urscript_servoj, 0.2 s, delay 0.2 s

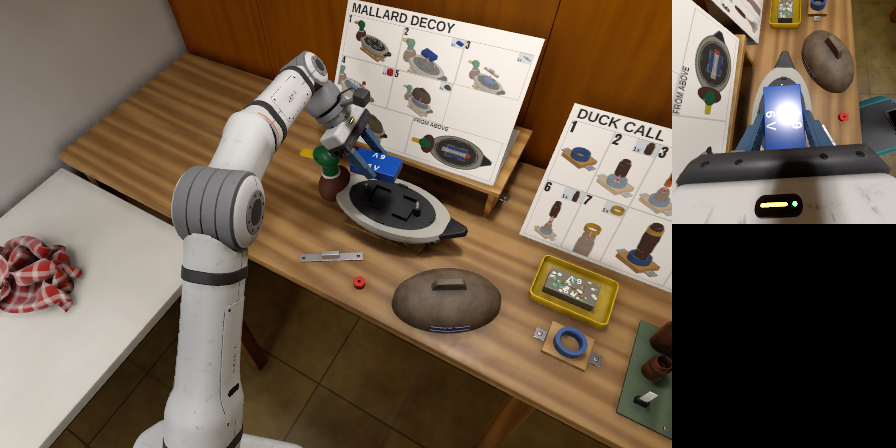R joints 1 40 67 -36 83 -71, 680 -147 207, -14 -58 -80, -97 23 0, 52. Torso joints 445. Base. Camera 27 -263 900, 57 19 -80, 20 -98 -9
servoj([0.0254, 0.6981, 1.1671, -0.6337, 1.4564, -1.2368])
rq_move(135)
set_torso([0.445])
set_base([0.000, 0.000, 0.0000])

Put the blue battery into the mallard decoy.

servoj([0.0772, 0.8147, 1.1612, -0.6355, 1.4050, -1.1212])
rq_move(161)
